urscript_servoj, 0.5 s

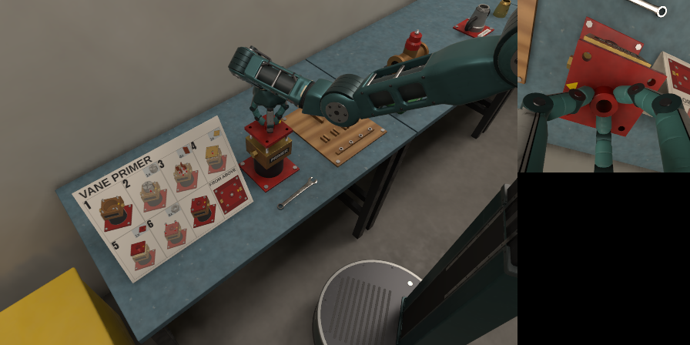R joints 12 44 53 -38 -112 -75, 548 -167 198, -1 1 -100, 61 79 0, 25, tips 0 -21 152, 18 11 152, -18 10 152. Torso joints 831. Base. Camera 288 567 950, 23 -57 -78, -93 -35 -2
servoj([0.2176, 0.7602, 0.9264, -0.6670, -1.9464, -1.3097])
rq_move(212)
set_thumb([0.000, -0.021, 0.152])
set_index([0.018, 0.011, 0.152])
set_middle([-0.018, 0.010, 0.152])
set_torso([0.831])
set_base([0.000, 0.000, 0.0000])

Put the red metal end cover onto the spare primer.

servoj([0.2176, 0.7575, 0.9262, -0.6628, -1.9456, -1.2975])
rq_move(238)
set_thumb([0.000, 0.002, 0.140])
set_index([-0.008, -0.008, 0.134])
set_middle([0.008, -0.007, 0.135])
set_base([0.000, 0.000, -0.0004])
